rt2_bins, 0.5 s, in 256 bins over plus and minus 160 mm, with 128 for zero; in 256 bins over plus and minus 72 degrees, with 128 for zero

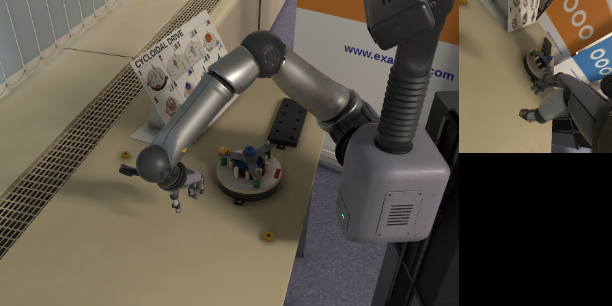R 446 -101 133, 0 0 -100, -59 -81 0, 42, tips 12 12 104, 20 66 105, 5 67 105, -9 34 55. Base. Camera 398 727 903, -5 -79 -61, -100 6 0

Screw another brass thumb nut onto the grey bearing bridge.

0 160 70 112 128 128 161 121 128 128 128 128 128 128 128 128 128 128 128 128 128 128 128
